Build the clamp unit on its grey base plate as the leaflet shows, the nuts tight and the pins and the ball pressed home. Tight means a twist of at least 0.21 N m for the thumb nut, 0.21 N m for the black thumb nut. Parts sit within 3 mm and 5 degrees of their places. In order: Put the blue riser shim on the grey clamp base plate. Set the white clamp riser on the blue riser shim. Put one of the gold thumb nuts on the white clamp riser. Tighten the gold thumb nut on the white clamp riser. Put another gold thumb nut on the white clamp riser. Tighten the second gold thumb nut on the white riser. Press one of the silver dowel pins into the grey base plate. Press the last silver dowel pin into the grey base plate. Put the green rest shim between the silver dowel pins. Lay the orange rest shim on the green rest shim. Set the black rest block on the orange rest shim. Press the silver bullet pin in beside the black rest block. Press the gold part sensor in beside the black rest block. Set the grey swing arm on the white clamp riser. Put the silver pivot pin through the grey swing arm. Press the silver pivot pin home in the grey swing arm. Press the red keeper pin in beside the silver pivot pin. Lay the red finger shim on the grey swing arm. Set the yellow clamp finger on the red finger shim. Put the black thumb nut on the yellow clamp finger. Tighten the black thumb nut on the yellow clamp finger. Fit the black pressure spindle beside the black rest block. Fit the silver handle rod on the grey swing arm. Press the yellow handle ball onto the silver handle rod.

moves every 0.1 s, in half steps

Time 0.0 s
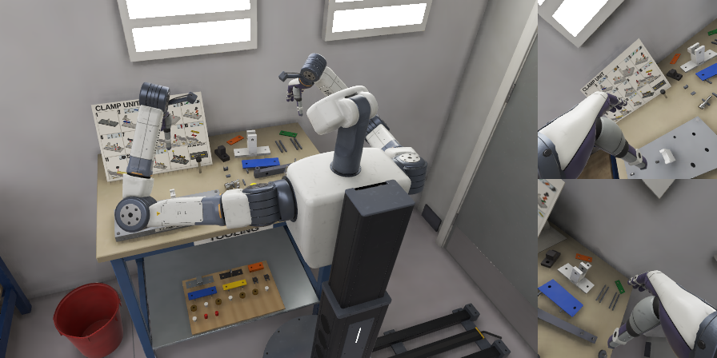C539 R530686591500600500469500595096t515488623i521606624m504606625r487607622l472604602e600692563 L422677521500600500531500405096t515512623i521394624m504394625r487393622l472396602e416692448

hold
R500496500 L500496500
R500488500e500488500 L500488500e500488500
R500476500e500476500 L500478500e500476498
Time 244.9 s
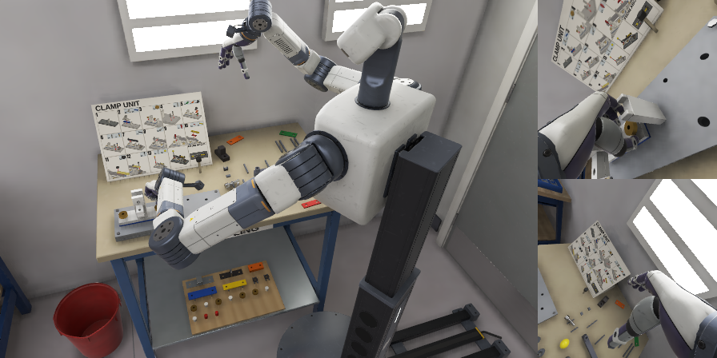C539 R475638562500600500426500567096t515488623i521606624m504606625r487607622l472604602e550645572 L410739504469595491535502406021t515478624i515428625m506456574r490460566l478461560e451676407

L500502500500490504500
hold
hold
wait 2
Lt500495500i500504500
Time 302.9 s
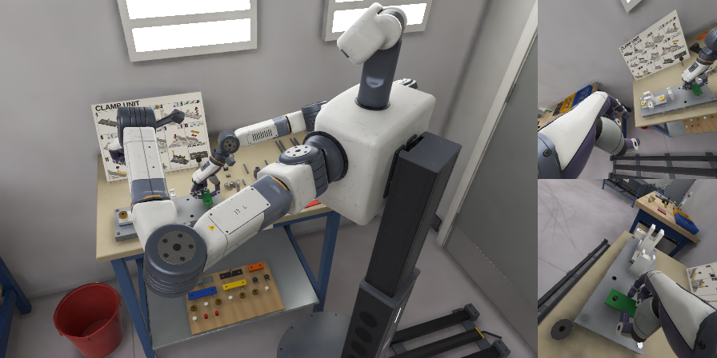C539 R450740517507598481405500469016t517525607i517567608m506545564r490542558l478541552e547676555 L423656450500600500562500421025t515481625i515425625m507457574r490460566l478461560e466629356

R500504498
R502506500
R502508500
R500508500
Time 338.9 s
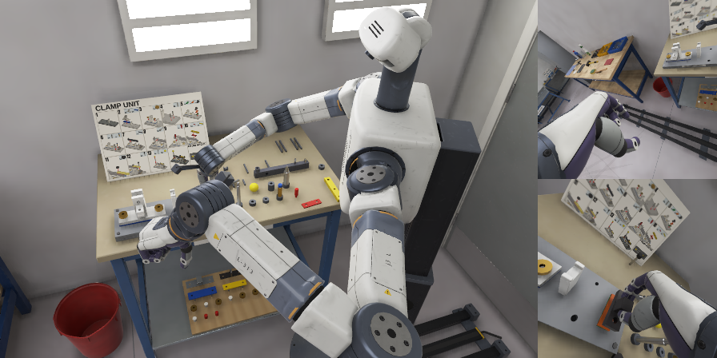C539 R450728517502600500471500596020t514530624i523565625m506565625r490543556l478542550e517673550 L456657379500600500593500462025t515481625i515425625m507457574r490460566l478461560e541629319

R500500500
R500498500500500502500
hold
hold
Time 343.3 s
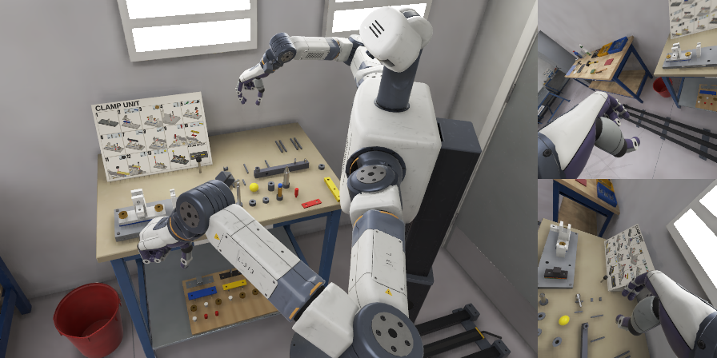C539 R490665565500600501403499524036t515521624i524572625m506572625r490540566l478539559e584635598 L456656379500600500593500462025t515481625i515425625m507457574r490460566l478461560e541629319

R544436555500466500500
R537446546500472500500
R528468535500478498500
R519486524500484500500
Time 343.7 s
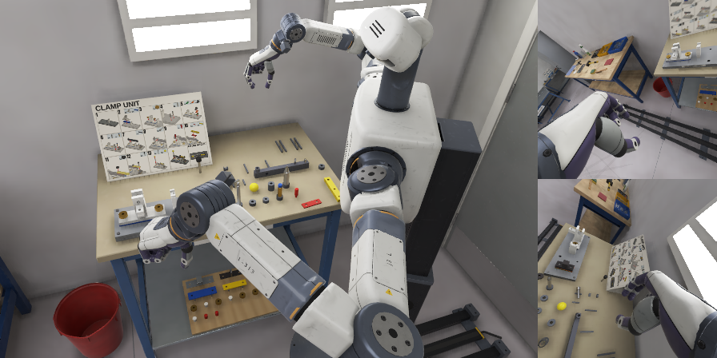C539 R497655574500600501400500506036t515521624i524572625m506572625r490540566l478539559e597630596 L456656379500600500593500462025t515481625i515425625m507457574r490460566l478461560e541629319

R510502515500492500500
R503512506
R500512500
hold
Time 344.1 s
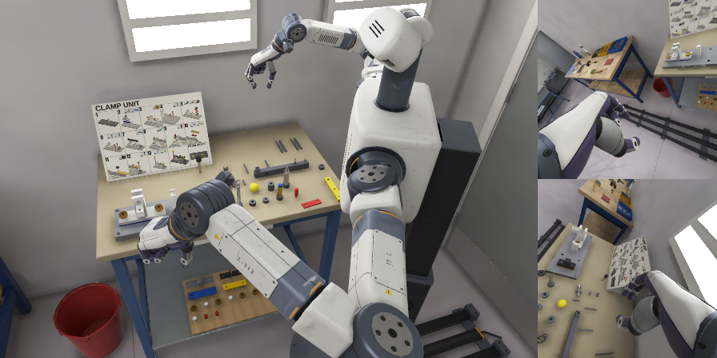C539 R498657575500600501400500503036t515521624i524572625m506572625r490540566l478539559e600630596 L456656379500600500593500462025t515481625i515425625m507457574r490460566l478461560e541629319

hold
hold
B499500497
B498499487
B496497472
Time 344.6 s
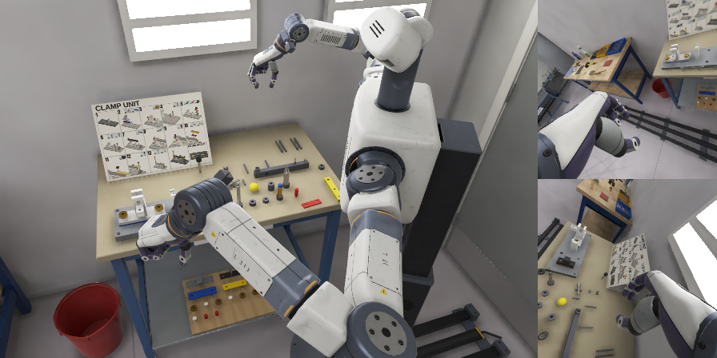C539 R502657577500600501400500506036t515521624i524572625m506572625r490540566l478539559e602630596 L455657383500600500592500460025t515481625i515425625m507457574r490460566l478461560e539629320

B493496458
B490494447
B489492437
B489491431
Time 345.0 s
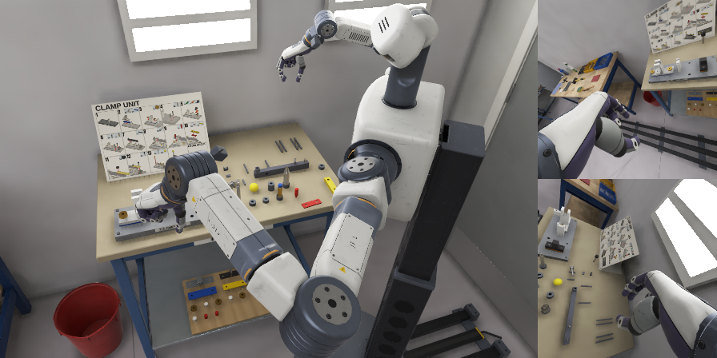C539 R529657592500600501403500523036t515521624i524572625m506572625r490540566l478539559e628630593 L450656409500600500583500445025t515481625i515425625m507457574r490460566l478461560e523629331

B489491429
B489491428
B491490432
B492490438
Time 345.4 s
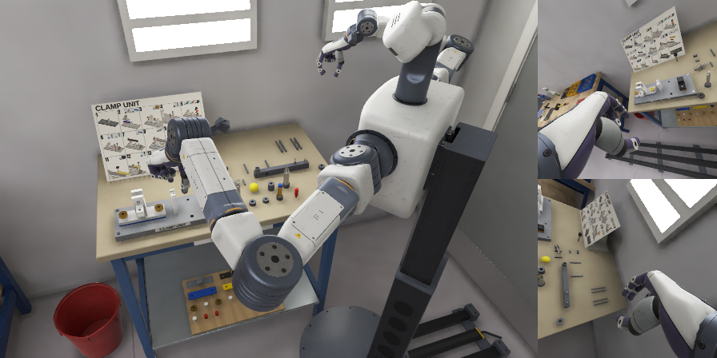C539 R561657603500600501409499541036t515521624i524572625m506572625r490540566l478539559e663630584 L449656438500600500571500430025t515481625i515425625m507457574r490460566l478461560e504629351

B493492448
B496494460
B498495472
B499498487
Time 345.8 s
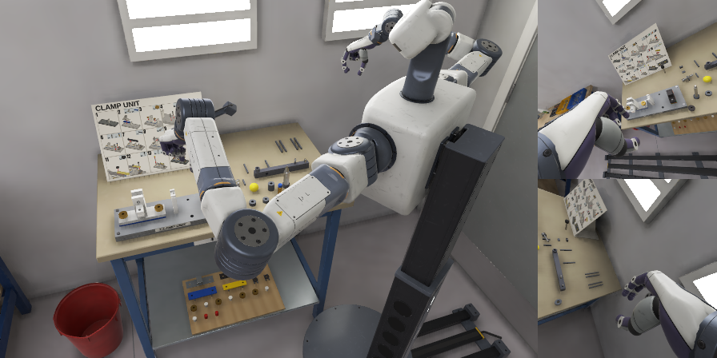C539 R585657609500600501415499553036t515521624i524572625m506572625r490540566l478539559e683630576 L451656460500600500561500421025t515481625i515425625m507457574r490460566l478461560e494629365

hold
hold
hold
hold
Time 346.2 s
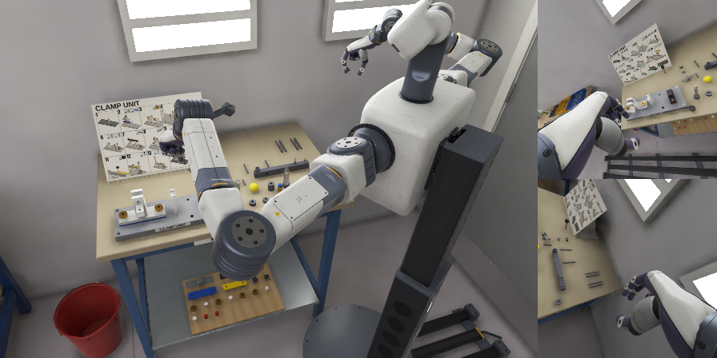C539 R585657608500600501415500553036t515521624i524572625m506572625r490540566l478539559e683630575 L451657459500600500561500421025t515481625i515425625m507457574r490460566l478461560e494629365

hold
hold
Lt499505501i501494501m499500507
Lt499515501i502485501m499496524
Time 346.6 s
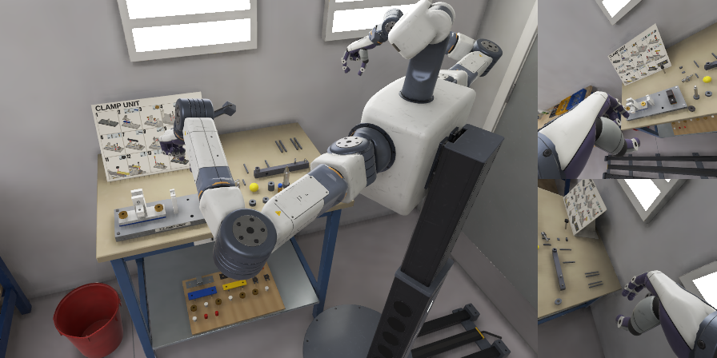C539 R585657608500600501415500553036t515521624i524572625m506572625r490540566l478539559e683630575 L451656460500600500561500421030t515484625i515421626m506457579r490460566l478461560e494629365

Lt500524500i505476500m497465546
Lt500525498i508476498m499441542
Lm499447523
Lm503472503
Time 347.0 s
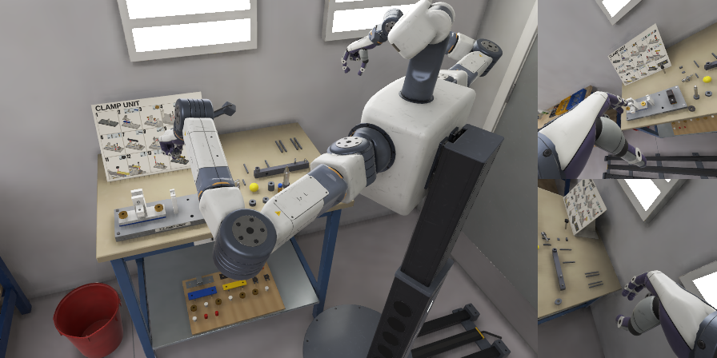C539 R585657608500600501415500553036t515521624i524572625m506572625r490540566l478539559e683630575 L451656460500600500561500421094t515510624i523396625m504405626r490460566l478461560e494629365

Lm502489499
hold
hold
hold
L502488502t500484501i500512501m500512500
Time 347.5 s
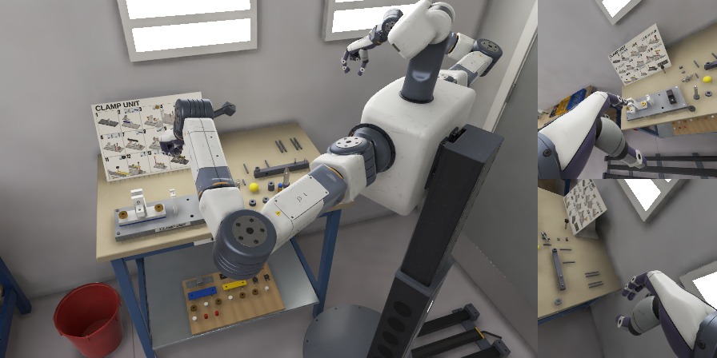C539 R585657608500600501415500553036t515521624i524572625m506572625r490540566l478539559e683630575 L451656460500600500561500421096t515512623i524394624m506394625r490460566l478461560e494629365

L507482509
L523496531500498500500t500486501i500512500m500512500
L542522553500496500500t500488500i500510500m501512500
L556542571500496500500t500487500i500511500m501512500
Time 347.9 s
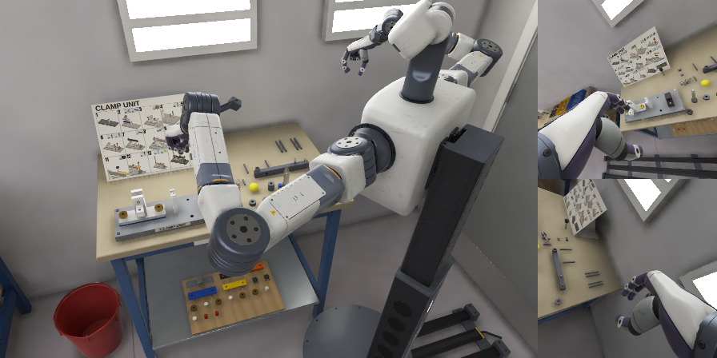C539 R585657608500600501415500553036t515521624i524572625m506572625r490540566l478539559e683630575 L455656465500600500563501422068t515493625i523410626m506410625r490460566l478461560e490631369

L560548577500496500500t500488500i500511500m500512500
L562550577500496500500t500491500i500511500m500512500
L560550577500496500500t500498500i500505500m500505500
L562552577500496500500t500498500i500505500m500505500
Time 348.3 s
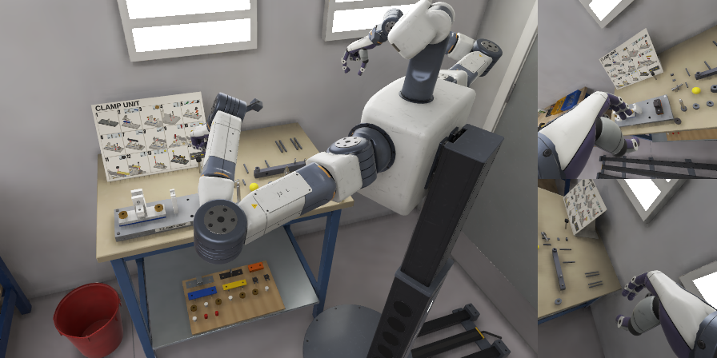C539 R585657608500600501415500553036t515521624i524572625m506572625r490540566l478539559e683630575 L468666481500600500565500424042t515481625i523424626m506424625r490460566l478461560e480637381

L560550577500496500500m500502500
L562550577500496500500t501488498i500507499m500506499r500499498l501500498e457540594
L562550577500496500500t501496499i500503499m500502499r500499500l501500500
L562550577500496500500t500501500i500499500m500499500r500500501
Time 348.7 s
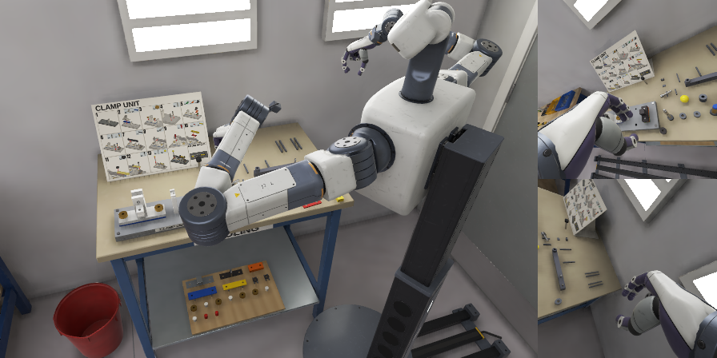C539 R585657608500600501415500553036t515521624i524572625m506572625r490540566l478539559e683630575 L480677497500600500567500426030t516474624i523429625m506429625r490460565l479461559e472646400

L562550577500496500500m500498501l500500501
L562550577500496500500
L562550577500494500500
L560548575t500501500e506540607
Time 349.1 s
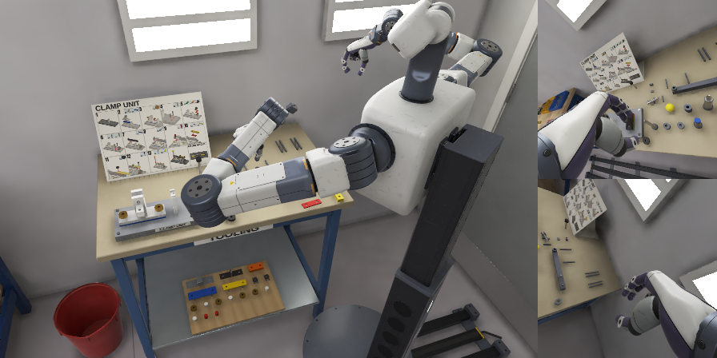C539 R585657608500600501415500553036t515521624i524572625m506572625r490540566l478539559e683630575 L493687513500600500569500428038t515479624i523426625m506426626r490460566l479461560e469656424

L560550575500496500500e514536604
L560550575500496500500e523538601
L562550575502496500500e531540598
L562550575502496500500e538538595
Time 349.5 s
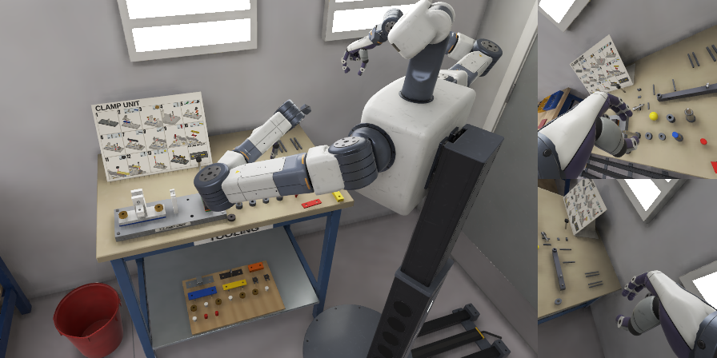C539 R585657608500600501415500553036t515521624i524572625m506572625r490540566l478539559e683630575 L505697528500600500572500430038t515479624i523426625m506427626r490460566l479461560e473664445

L560550575500496500500e542534589
L558554573500496500500e545532582
L555558567502496500500e546532570
L546558556502496500500
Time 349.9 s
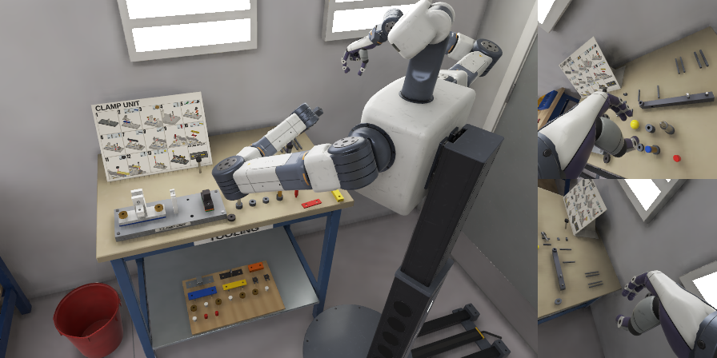C539 R585657608500600501415500553036t515521624i524572625m506572625r490540566l478539559e683630575 L517708543500600500574500432038t515480624i523426625m506427626r490460566l479461560e483671462

L535558544
L523556529
L512550515
L503536506
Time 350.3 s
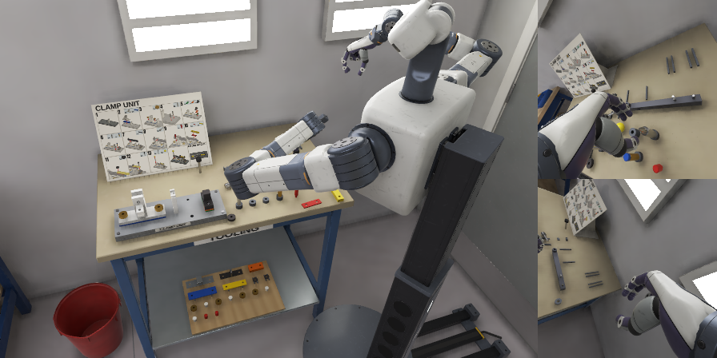C539 R585657608500600501415500553036t515521624i524572625m506572625r490540566l478539559e683630575 L522719550500600500574500433038t515480624i523426625m506427626r490460566l479461560e489677468

L500522502
L500510500
hold
hold
hold
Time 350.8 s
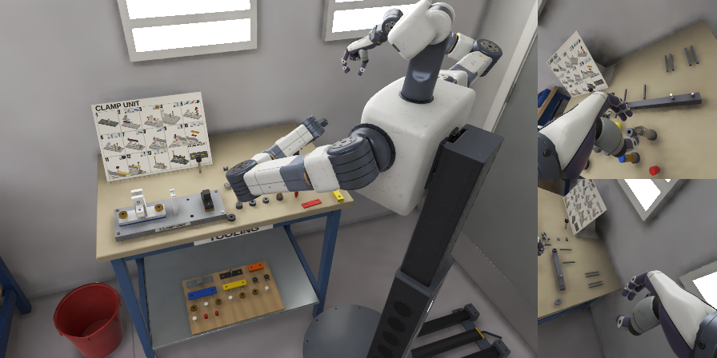C539 R585657608500600501415500553036t515521624i524572625m506572625r490540566l478539559e683630575 L522723550500600501574500433038t515480624i523426625m506427626r490460566l479461560e490678467

hold
hold
hold
L498500498
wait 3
L500512500
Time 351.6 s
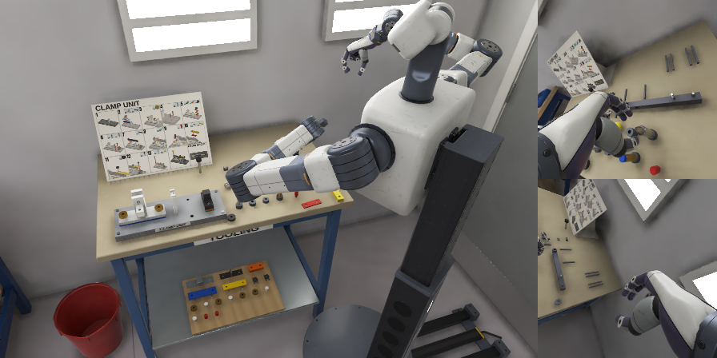C539 R585657608500600501415500553036t515521624i524572625m506572625r490540566l478539559e683630575 L522723550500600501574500433038t515480624i523426625m506427626r490460566l479461560e490678467

L502526500500498500500e504504500
L502540500
L502548500
L502550500
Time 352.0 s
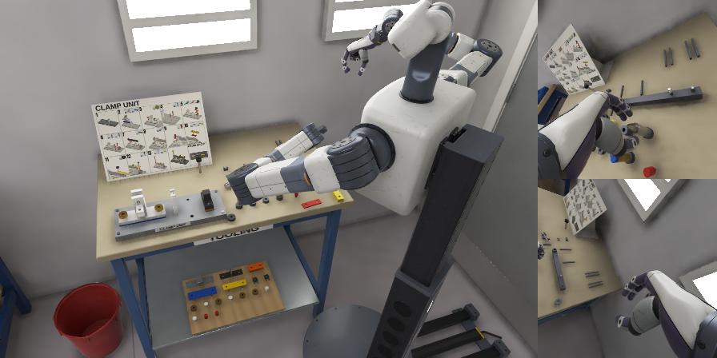C539 R585657608500600501415500553036t515521624i524572625m506572625r490540566l478539559e683630575 L523731550500600500575500434038t515480624i523426625m506427626r490460566l479461560e491680466

L502546500
L500534500
L500522500
L500510500
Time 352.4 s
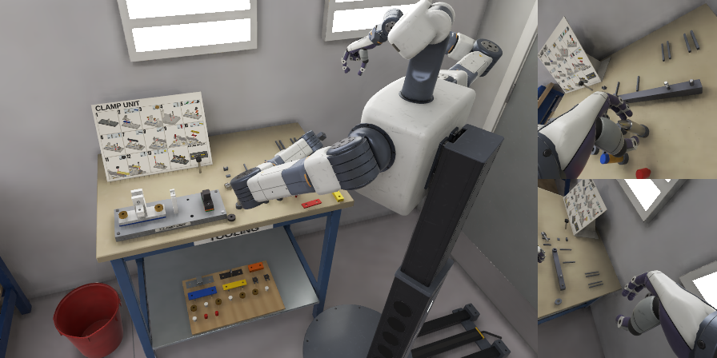C539 R585657608500600501415500553036t515521624i524572625m506572625r490540566l478539559e683630575 L523737550500600500575500434038t515480624i523426625m506427626r490460566l479461560e493683465

hold
hold
hold
Lt500488500i500512500m500512500
hold
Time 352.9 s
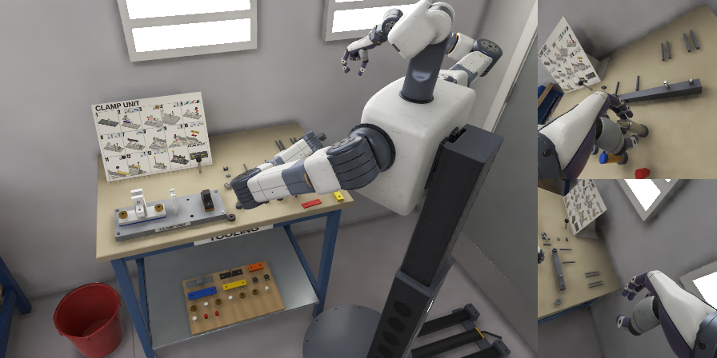C539 R585657608500600501415500553036t515521624i524572625m506572625r490540566l478539559e683630575 L523738550500600501575500434026t515474624i524432626m507433626r490460566l479461560e493683465

Lt500489500i500512500m500512500
Lt500497500
Lt501495498i499504498m500503498
Lt502479492i498510496m499509495r500500497l500500498
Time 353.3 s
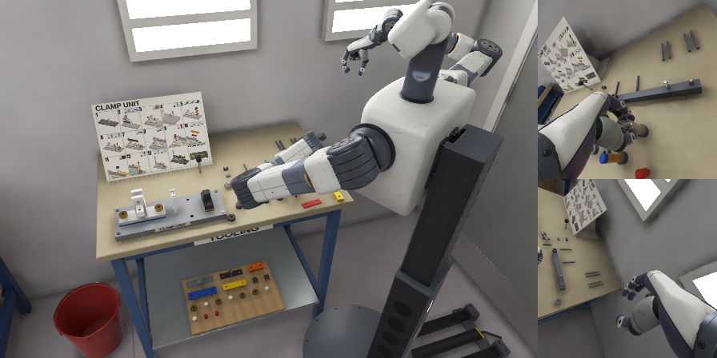C539 R585657608500600501415500553036t515521624i524572625m506572625r490540566l478539559e683630575 L523738550500600501575500434016t515470624i524438625m507440625r490460566l479461560e493683465

L500500500t504468486i498515494m499513493
L500496500t504470487r500500497l501500497
L500490500t503473489i497516494r500500497
L500482500t502480493i497513495m499509496r500500497l501499497
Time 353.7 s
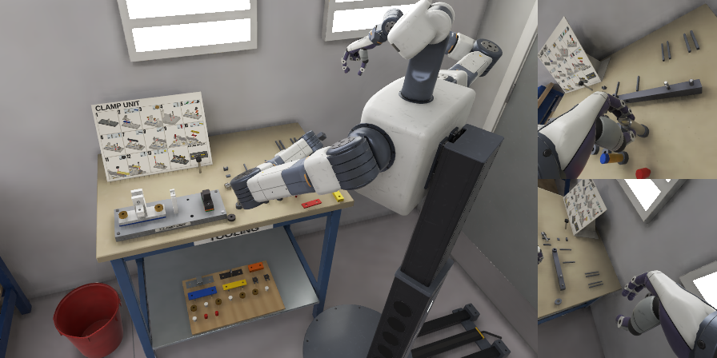C539 R585657608500600501415500553036t515521624i524572625m506572625r490540566l478539559e683630575 L523737550500600501575500434012t515467623i524438625m506441624r490460562l479461556e493683465

L500476500t502482494i497513496m500508497r500500497
L500474500r500500497l500500498e493486507
L500476500498500500500i498512496m500507497r500499497l500500498
L500482500l500500498
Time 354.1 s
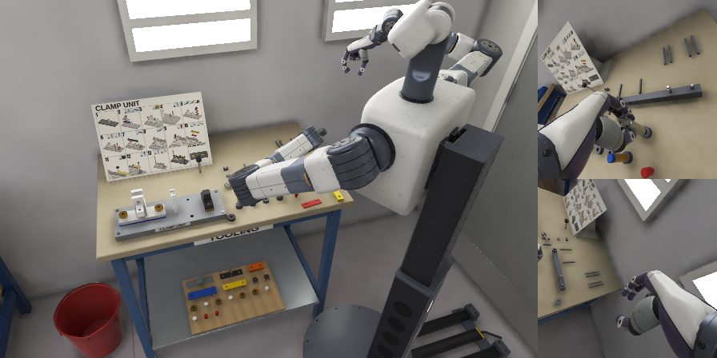C539 R585657608500600501415500553036t515521624i524572625m506572625r490540566l478539559e683630575 L523732550500600500575500434013t515468624i524438626m506441625r491460558l479460553e492681466

L500490500t503480493i498513496l500499498
L500496500m500508496r499499498
hold
Lt503481493i497512495m500507497r499499499l500499499
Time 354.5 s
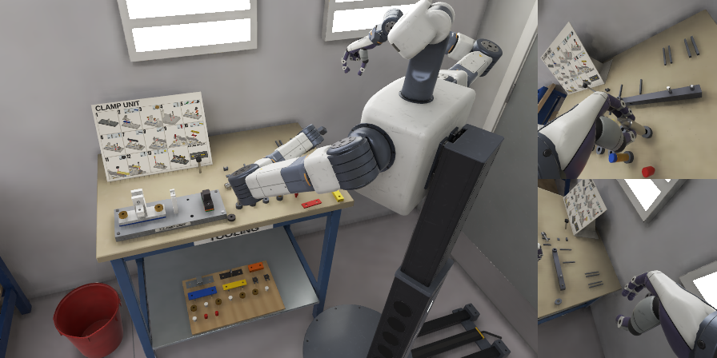C539 R585657608500600501415500553036t515521624i524572625m506572625r490540566l478539559e683630575 L523731550500600500575500434013t515467624i525438626m507441625r490459556l479459552e491681466

hold
Lt502483494m499506497r500498499
Lt502482494
L500496500t503480493i498513496m499507497
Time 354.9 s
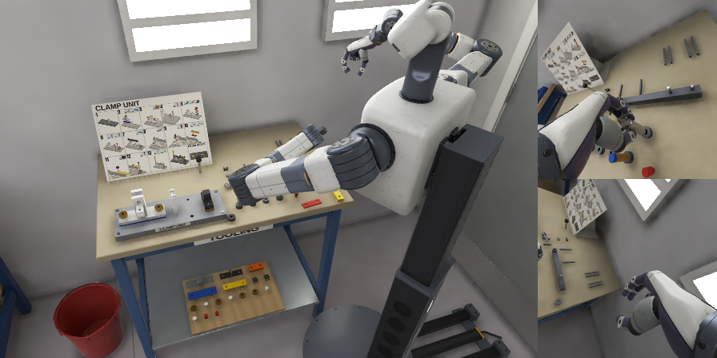C539 R585657608500600501415500553036t515521624i524572625m506572625r490540566l478539559e683630575 L523731550500600500575500434013t515467624i524438625m506442625r490457556l478458551e491681466

L500486500t503479492i498514495m500508497
L498470500500500498500
L491444495500496498500i497514495
L481422490500492500500e478468502
